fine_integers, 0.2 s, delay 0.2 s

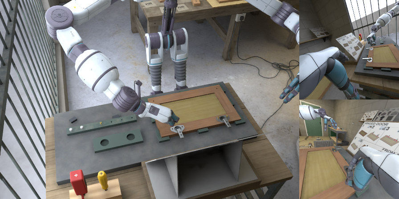R 653 -225 93, -16 44 -89, 71 67 21, 0, tips 24 45 134, 28 68 135, 9 54 85. L 713 318 191, -4 -42 -91, -55 76 -33, 119, tips 21 14 152, 30 -130 154, 6 -130 154. Base. Camera 1407 -522 1078, -67 18 -72, 26 96 0
65324,-22458,9344,-10381,-25726,-5102,0,2407,4476,13354,2799,6797,13535,853,5414,8521,71259,31799,19139,8314,-27965,6010,11900,2139,1353,15194,2989,-12960,15360,579,-13012,15448,0,0,0

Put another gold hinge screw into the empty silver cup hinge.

66192,-19223,9192,-12424,-22732,-5213,0,2417,4697,13275,2751,6564,13377,854,5414,8533,71228,31801,19100,8316,-27960,6017,11900,2134,1349,15194,2995,-12956,15361,580,-13007,15449,1,-12,-1
